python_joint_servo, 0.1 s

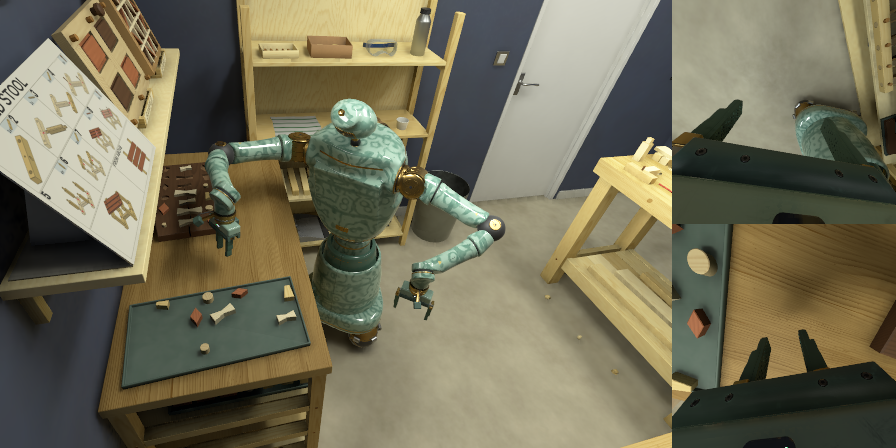R joints 111 41 -91 87 124 -111 -79, 607 -247 940, 13 -5 -99, -34 -94 0, 40. L joints 26 81 -45 124 86 -81 67, 348 383 701, 0 0 -100, 0 -100 0, 110. Torso joints 214. Base. Camera 1332 429 1869, -71 -28 -64, -42 90 8
right.servo_j([1.939, 0.713, -1.583, 1.516, 2.163, -1.936, -1.371])
right.gripper.move(0.040)
left.servo_j([0.448, 1.415, -0.791, 2.168, 1.493, -1.418, 1.175])
left.gripper.move(0.110)
torso.move(0.214)
base.move(0.000, 0.000, 0.000)

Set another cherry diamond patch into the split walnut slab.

right.servo_j([1.930, 0.540, -1.587, 1.334, 2.123, -1.905, -1.420])
left.servo_j([0.447, 1.410, -0.793, 2.162, 1.490, -1.417, 1.171])
torso.move(0.215)
